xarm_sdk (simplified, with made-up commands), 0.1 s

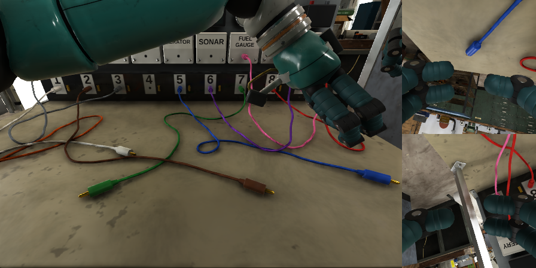R 512 -344 133, 68 0 -73, 26 93 24, 25, tips 0 -22 130, 12 21 131, -12 20 131. L 414 -204 71, -26 -62 -74, 97 -19 -18, 26, tips 0 22 130, 12 -21 130, -12 -21 130. Base. Head 0 29. Camera 191 0 192, 88 0 -48, 0 -100 0
right.set_servo_cartesian([512.1, -343.7, 132.7, 161.9, 39.4, 152.6])
right.set_gripper_position(171)
right.move_thumb(0.0, -21.8, 130.0)
right.move_index(11.5, 20.8, 131.2)
right.move_middle(-11.5, 20.4, 130.6)
left.set_servo_cartesian([414.3, -203.7, 71.4, -166.6, 40.5, 87.8])
left.set_gripper_position(174)
left.move_thumb(0.0, 22.1, 129.6)
left.move_index(11.5, -21.0, 130.5)
left.move_middle(-11.5, -20.6, 130.5)
base.move(0.0, 0.0, 0.0)
head.move(-0.1, 28.6)

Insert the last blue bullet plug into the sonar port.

right.set_servo_cartesian([511.9, -343.8, 132.6, 161.8, 39.4, 152.6])
right.set_gripper_position(170)
right.move_thumb(0.0, -21.7, 130.0)
right.move_index(11.5, 20.5, 131.3)
right.move_middle(-11.5, 20.3, 130.6)
left.set_servo_cartesian([407.9, -241.5, 57.4, -167.3, 40.5, 82.9])
left.move_thumb(0.0, 22.0, 129.6)
left.move_index(11.5, -21.6, 130.2)
left.move_middle(-11.5, -20.5, 130.3)
